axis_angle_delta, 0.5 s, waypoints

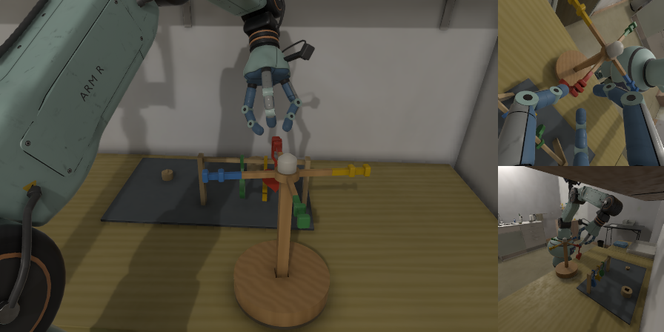R 331 -374 285, -63 7 -78, -11 98 18, 43, tips 0 -30 146, 26 15 147, -26 15 147. Base. Camera -265 -177 550, 84 -21 -50, -25 -97 0

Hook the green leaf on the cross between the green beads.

position: 6.8 3.8 -5.2; rotation: -0.89 -0.35 -0.29 37.4; gripper: 4.4; thumb: 0.0 0.0 0.0; index: 0.0 0.0 0.0; middle: 0.0 0.0 0.0
base: 0.0 0.0 0.0
